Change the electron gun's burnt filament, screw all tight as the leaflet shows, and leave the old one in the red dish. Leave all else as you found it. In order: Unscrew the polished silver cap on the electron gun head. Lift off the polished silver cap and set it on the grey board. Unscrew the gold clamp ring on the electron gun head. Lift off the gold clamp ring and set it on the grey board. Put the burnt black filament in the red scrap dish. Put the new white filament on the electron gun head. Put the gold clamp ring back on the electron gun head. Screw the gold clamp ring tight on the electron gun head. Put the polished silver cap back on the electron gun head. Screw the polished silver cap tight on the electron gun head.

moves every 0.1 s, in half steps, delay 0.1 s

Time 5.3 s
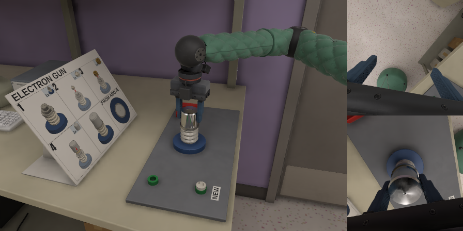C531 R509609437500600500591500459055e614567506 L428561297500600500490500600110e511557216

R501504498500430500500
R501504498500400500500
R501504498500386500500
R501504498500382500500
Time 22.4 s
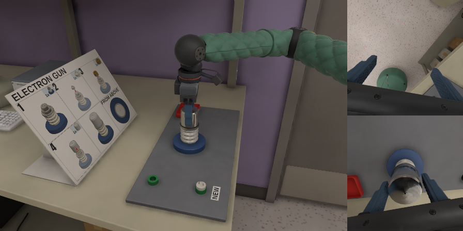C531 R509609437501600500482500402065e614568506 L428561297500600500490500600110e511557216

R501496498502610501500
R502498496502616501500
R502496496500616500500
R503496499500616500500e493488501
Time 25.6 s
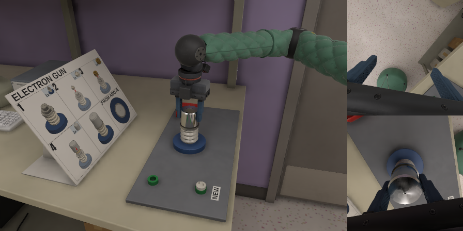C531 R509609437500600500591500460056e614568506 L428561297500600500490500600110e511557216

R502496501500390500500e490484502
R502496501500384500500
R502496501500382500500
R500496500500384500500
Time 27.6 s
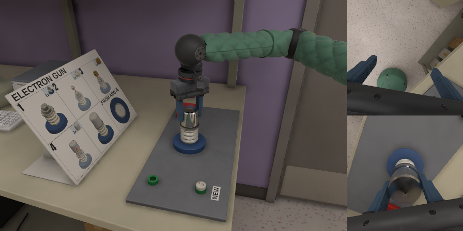C531 R509609437500600500417500444056e614569506 L428561297500600500490500600110e511557216

R504496497500382500500
R504496497500392500500
R503496499500430500500
R503496499500472500500
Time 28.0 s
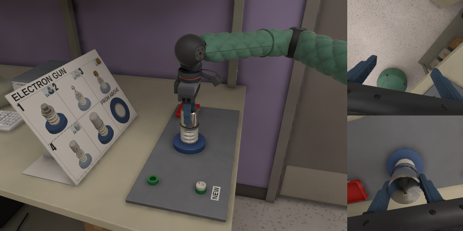C531 R509609437500600500482500402056e614568506 L428561297500600500490500600110e511557216

hold
hold
R503496499500500500515
R503496499500500500510
hold
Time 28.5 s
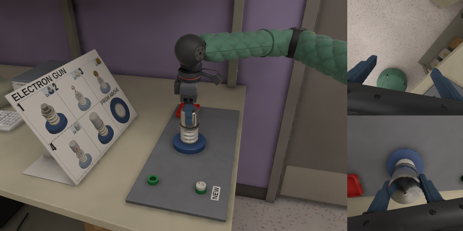C531 R509609437500600500487500401056e614568506 L428561297500600500490500600110e511557216

hold
R502496496500508500500
R502496496500546500500
R503496499500588500500
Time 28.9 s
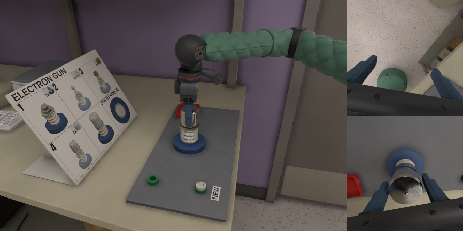C531 R509609437501600500485500401066e614568506 L428561297500600500490500600110e511557216

R503496499502612501500
R503498499502616501500
R502498496500616500500
R501496498500618500500e491484500 Le499502515
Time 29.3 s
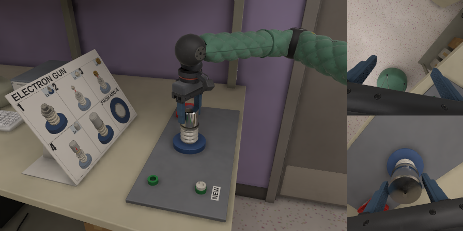C531 R509609437500600500424500434066e614568506 L428561297500600500490500600110e511557216

R503496499500614500500
R504496497500614500500
R503496499500614500500
R501496498500616500500
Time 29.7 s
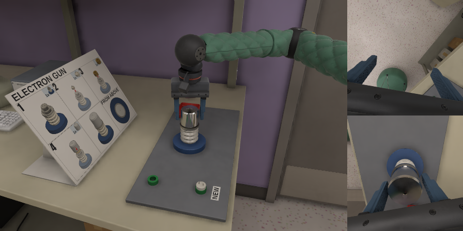C531 R509609437500600500401500512066e614568506 L428561297500600500490500600110e511557216

R503496499500618500500
R503496499500616500500
R503496499500616500500e488484501
R502496496500616500500
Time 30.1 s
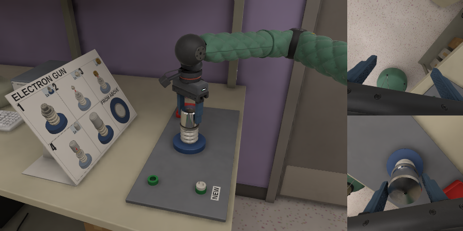C531 R509609437500600500443500582066e614569506 L428561297500600500490500600110e511557216

R502498496500616500500
R503496499500616500500
R503496499500616500500
R503496499500614500500
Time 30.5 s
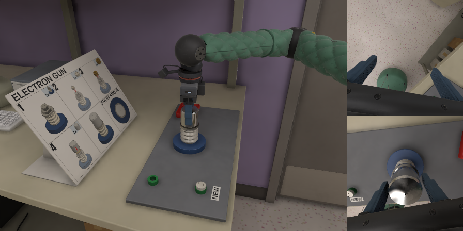C531 R509609437500600500523500597066e614568506 L428561297500600500490500600110e511557216

R503496499500616500500
R503496499500616500500
R502496496500614500500e490484502
R502496496500614500500
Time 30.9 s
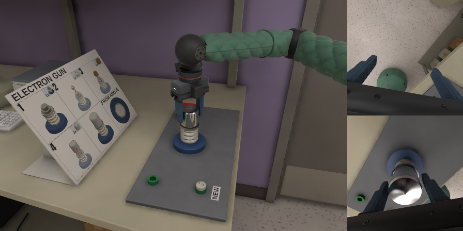C531 R509609437500600500588500548066e614569506 L428561297500600500490500600110e511557216

R501496498500616500500
R503496499500608500500
R503496499500570500500
hold
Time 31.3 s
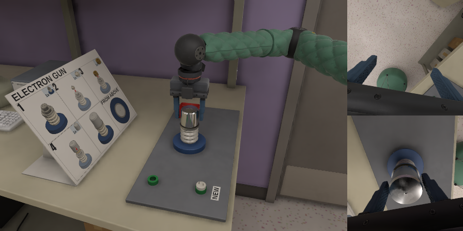C531 R509608437500600500595500469066e614568506 L428561297500600500490500600110e511557216

R503496499502504501500
R503496499502500501460
R501496498500500500460
R502496496500500500460
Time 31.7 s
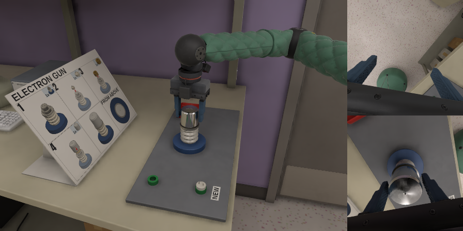C531 R509609437500600500591500458066e614568506 L428561297500600500490500600110e511557216

R504498497500500500460
R503498499500500500490
R503498499500500500490
R501498498500492500490
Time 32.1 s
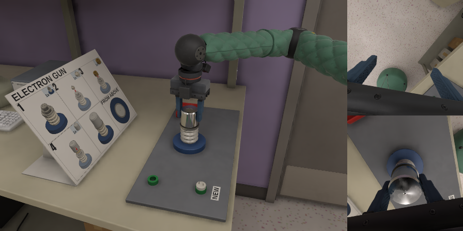C531 R509608437500600500591500458056e614568506 L428561297500600500490500600110e511557216

R501496498500452500500
R501496498500410500500
R501496498500390500500
R503496499500384500500e494486503
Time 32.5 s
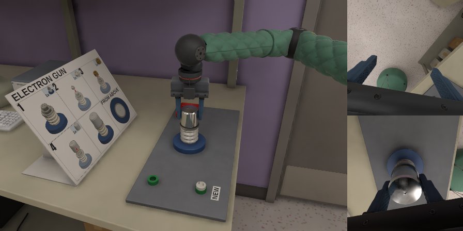C531 R509608437500600500600500499056e614568506 L428561297500600500490500600110e511557216

R503496499500384500500
R503496499500382500500
R501496498500384500500
R501496498500384500500
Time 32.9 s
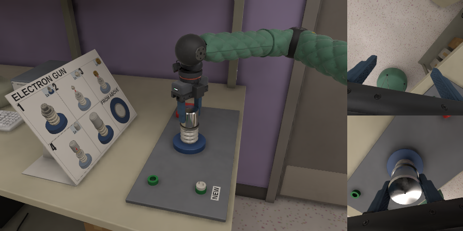C531 R509608437500600500568500573056e614568506 L428561297500600500490500600110e511557216

R501496498500384500500
R501496498500382500500
R501496498500384500500
R501496498500382500500
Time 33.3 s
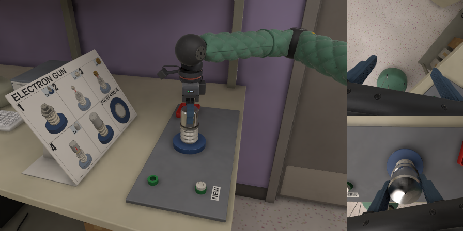C531 R509608437500600500491500600056e614568506 L428561297500600500490500600110e511557216

R501496498500384500500e490484502
R501496498500386500500
R501496498500386500500
R501496498500384500500
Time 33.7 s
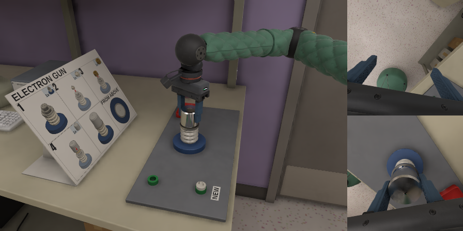C531 R509608437500600500420500560056e614568506 L428561297500600500490500600110e511557216

R501496498500386500500
R501496498500384500500
R501494498500384500500
R501494498500386500500
